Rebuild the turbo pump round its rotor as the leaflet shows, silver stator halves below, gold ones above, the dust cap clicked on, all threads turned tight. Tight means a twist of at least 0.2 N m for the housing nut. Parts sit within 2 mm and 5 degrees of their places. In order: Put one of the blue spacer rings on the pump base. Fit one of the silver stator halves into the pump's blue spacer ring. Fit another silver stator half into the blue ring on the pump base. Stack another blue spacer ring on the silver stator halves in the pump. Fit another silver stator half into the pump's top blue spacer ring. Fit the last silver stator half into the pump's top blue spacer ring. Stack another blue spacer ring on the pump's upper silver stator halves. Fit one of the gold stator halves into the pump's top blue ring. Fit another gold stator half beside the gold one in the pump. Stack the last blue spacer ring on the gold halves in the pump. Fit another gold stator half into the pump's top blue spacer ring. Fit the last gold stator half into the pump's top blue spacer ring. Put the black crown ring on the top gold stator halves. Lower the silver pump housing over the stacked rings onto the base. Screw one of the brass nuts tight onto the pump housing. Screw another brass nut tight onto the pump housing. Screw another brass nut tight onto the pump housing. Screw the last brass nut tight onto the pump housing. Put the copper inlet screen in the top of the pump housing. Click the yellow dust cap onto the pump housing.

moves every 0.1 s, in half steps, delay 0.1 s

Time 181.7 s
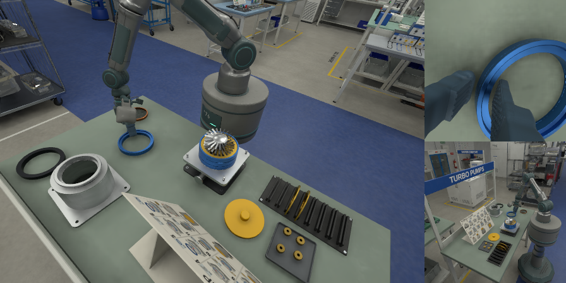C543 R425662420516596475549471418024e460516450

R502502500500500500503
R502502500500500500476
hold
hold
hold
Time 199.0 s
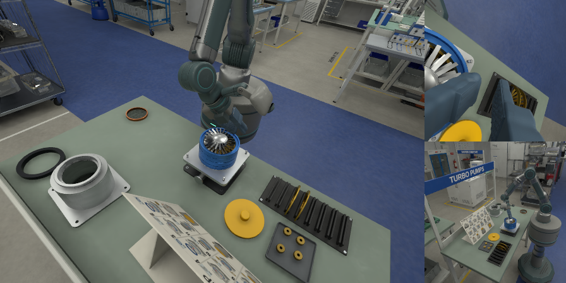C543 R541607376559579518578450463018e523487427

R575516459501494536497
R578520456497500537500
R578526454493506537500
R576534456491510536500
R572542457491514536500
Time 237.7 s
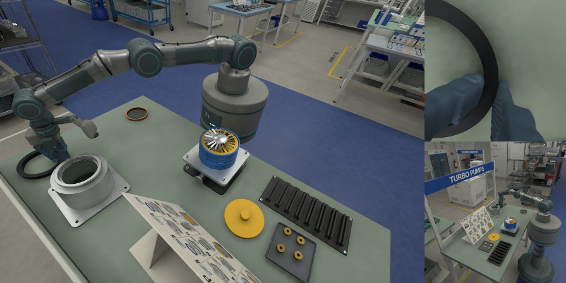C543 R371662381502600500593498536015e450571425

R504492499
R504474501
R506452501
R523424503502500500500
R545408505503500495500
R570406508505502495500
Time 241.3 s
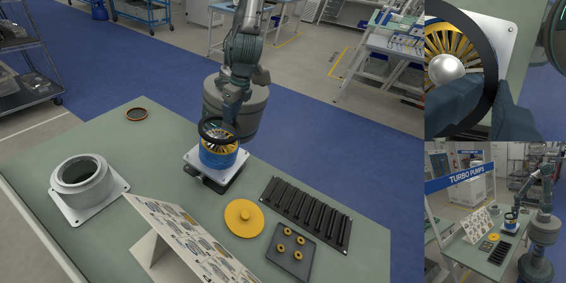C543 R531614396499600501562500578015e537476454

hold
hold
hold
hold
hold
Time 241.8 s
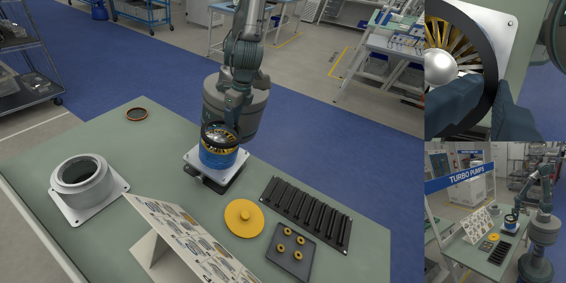C543 R532617397500600501562499578015e537476453

R498498502
R496498503
hold
hold
hold
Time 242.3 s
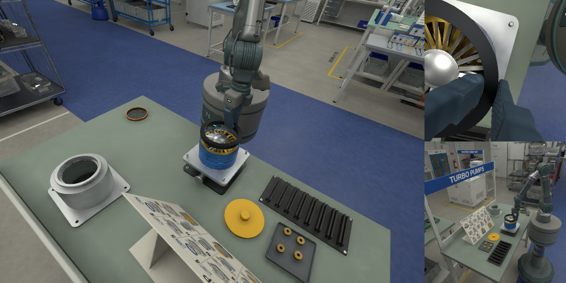C543 R531617396500600501562499578015e537476452

R500504502500498500500
R500512502502498498500
R500516500504500497500
R500512502503500495500
R501508504503500495500
R499508504502500498500
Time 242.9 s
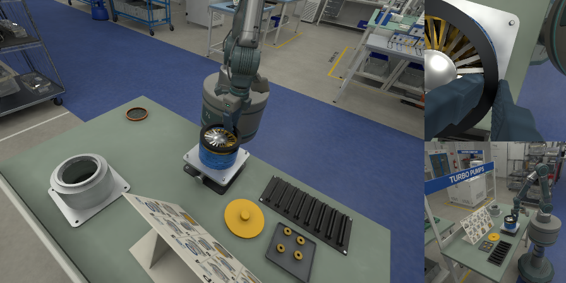C543 R531621396503600505561494579015e535478446

R498506502
R500502502498500502500
R500498502
hold
hold
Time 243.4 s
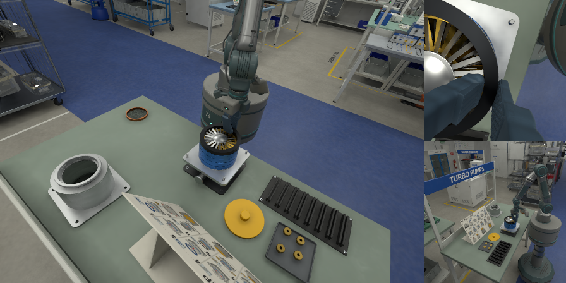C543 R531622396504600505562494579015e535478445

hold
hold
R499496504
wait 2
R501496504
hold
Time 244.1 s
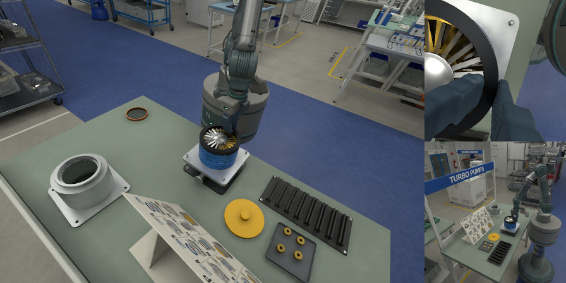C543 R531622396504600505562493579015e535478445

R501498504500500500510
R500498502500500500505
hold
hold
hold
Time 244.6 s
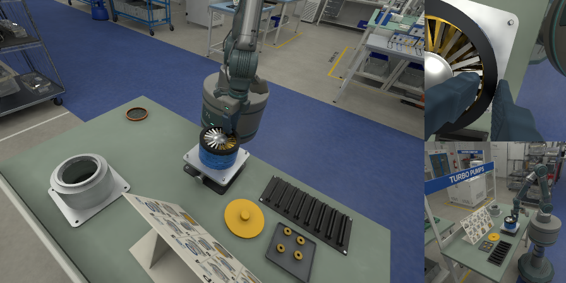C543 R531622396504600505561494579020e535478445

R501490504
R501476506
R501458506
R503446506
R503448504
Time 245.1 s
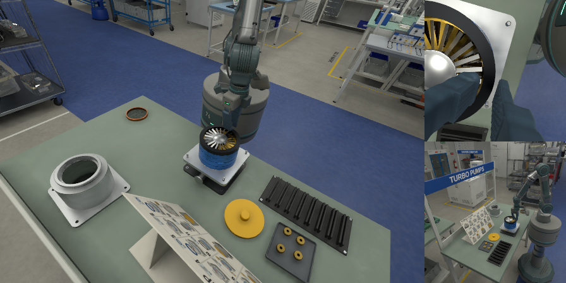C543 R531615397504600505562494579020e536476452

R503460504
R500478502
hold
hold
R501498504
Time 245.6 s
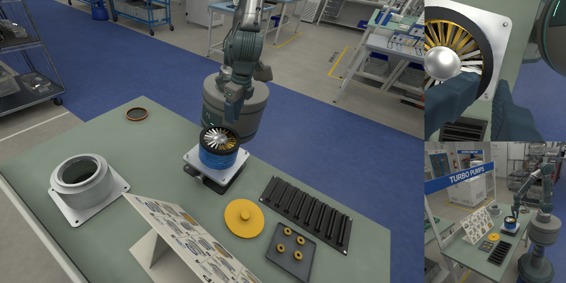C543 R532610397504600505562493579020e537475457

R498498502500502500500
R485500496502508500500
R466502489504516499500
R444504478508526499500
R427504470510534497500
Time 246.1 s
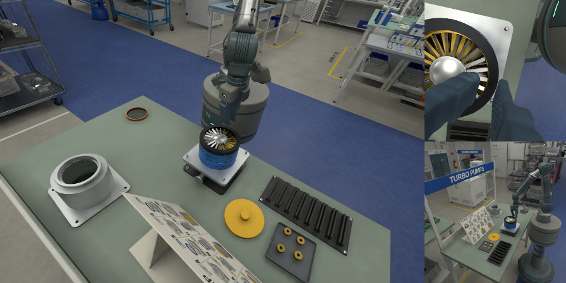C543 R525611394505600508569491571020e534476452

R414506464510538497500
R407508461508540499505
R401508460508540499500
R396508457506538499511
R392508455506538499500
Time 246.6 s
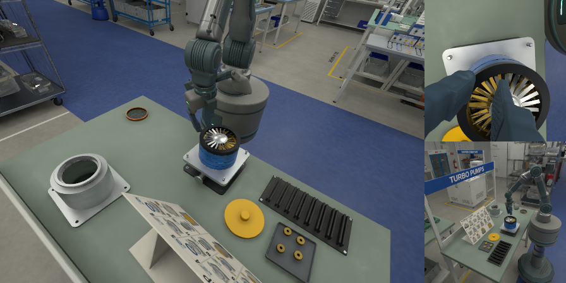C543 R501613384513598513589483542031e521483437

R394510453504536501507
R394510453502534502500
R394508453502532502508
R392508453500530502500
R392510451498528502507
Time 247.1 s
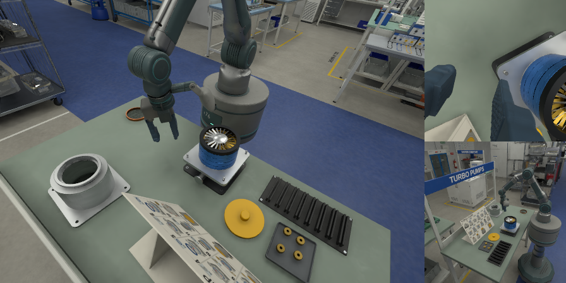C543 R474616371518598512597481513046e505493425

R392510451496526503500
R394508451496524503504
R394508451495522505500
R394508451495524505500
R392508451495524505500
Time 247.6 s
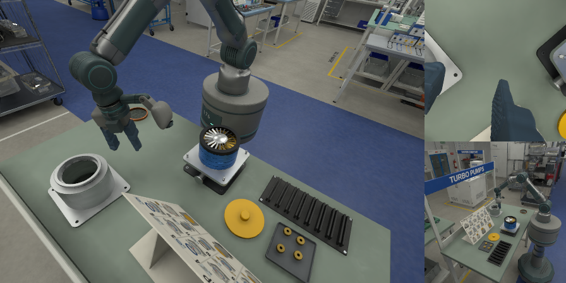C543 R446619359518598506598482492057e489508417

R392510451495524505503
R393510449493522505500
R398508451493522507500
R415506460493518507500
R439504471493514507500
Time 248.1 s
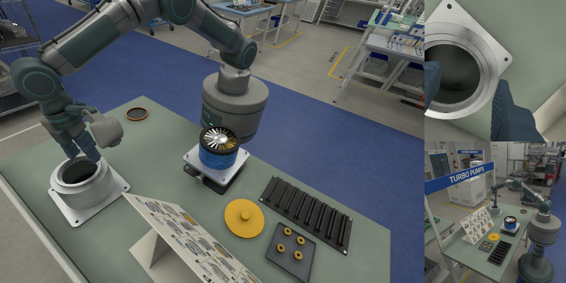C543 R419622347516599499595485474060e475528411

R469500484
hold
hold
hold
hold
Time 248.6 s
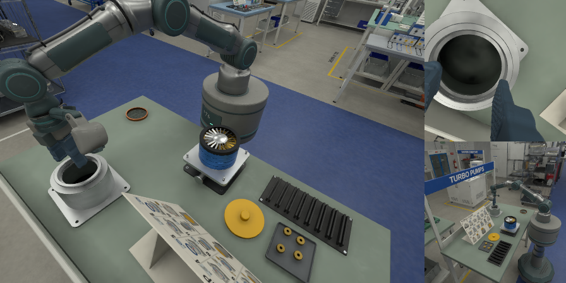C543 R415622345514599497595486471060e473532411

hold
R502498500
hold
R504498499
hold
R502496502
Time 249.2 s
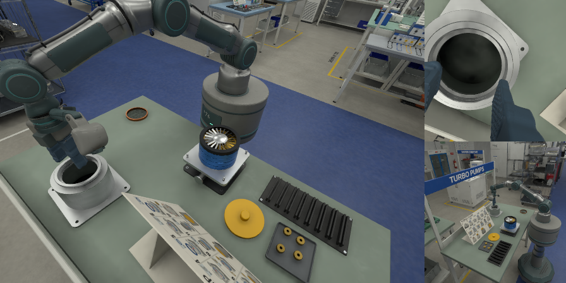C543 R415622344514599497595486471060e473532411

hold
R503508504
R503528508
R505544509
R505550507
R507544503
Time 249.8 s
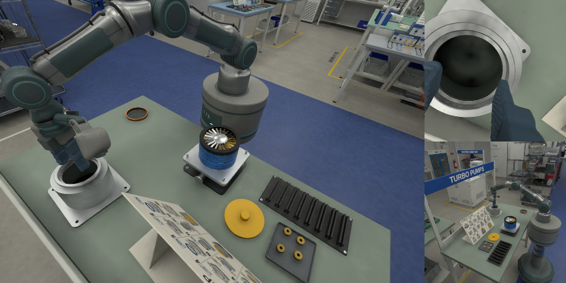C543 R416629345514599497595486471060e472534410

R506536501
R508520501
R506508501
R504498501500500500530
hold
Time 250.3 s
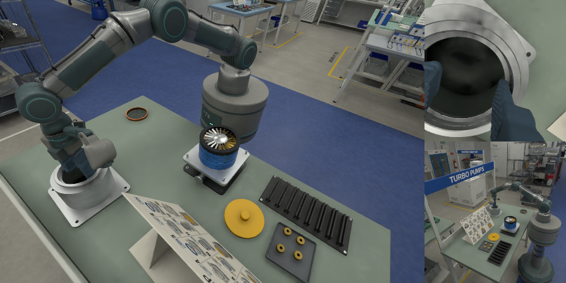C543 R417636345514599497595486471060e472536409

hold
R502498502
hold
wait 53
R502482502
R503464504
